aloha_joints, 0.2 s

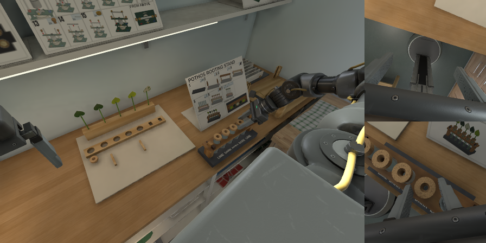R joints 85 95 -121 85 -29 29 -132, 368 -638 1014, 44 38 -82, 65 -76 0, 46. L joints 146 12 -113 121 -51 41 -157, 379 75 1348, 0 0 -100, 0 -100 0, 110. Torso joints 917. Base. Head -40 46. Camera 112 -52 1614, 53 -45 -72, -64 -77 0
[2.540, 0.201, -1.973, 2.115, -0.885, 0.714, -2.739, 1.00, 1.491, 1.654, -2.111, 1.482, -0.510, 0.506, -2.306, 0.42, 0.917, 0.000, 0.000, 0.000, -0.698, 0.805]

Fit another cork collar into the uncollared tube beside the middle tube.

[2.540, 0.202, -1.973, 2.116, -0.885, 0.714, -2.738, 1.00, 1.495, 1.661, -2.098, 1.487, -0.530, 0.503, -2.313, 0.42, 0.917, 0.000, 0.000, 0.000, -0.698, 0.804]
